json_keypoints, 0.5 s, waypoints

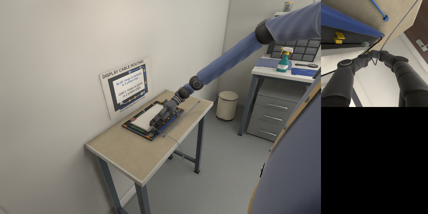R 756 -177 884, 16 88 -44, -72 41 56, 13, tips 0 -18 180, 15 -3 169, -15 40 178. Base. Camera 164 330 1468, 61 -59 -52, -72 -70 -5
{"arm": {"points": [736.7, -283.5, 936.9, 767.7, -184.2, 874.8, 743.6, -170.6, 893.5], "thumb": [0.0, -17.6, 179.9], "index": [15.2, -3.5, 168.5], "middle": [-15.2, 40.1, 178.0]}, "base": [0.0, 0.0, 0.000]}

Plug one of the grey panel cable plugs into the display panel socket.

{"arm": {"points": [741.2, -281.9, 923.4, 762.6, -177.5, 867.3, 748.3, -170.1, 879.1], "thumb": [0.0, -9.4, 177.0], "index": [15.2, -9.6, 166.1], "middle": [-15.2, 39.7, 177.9]}}
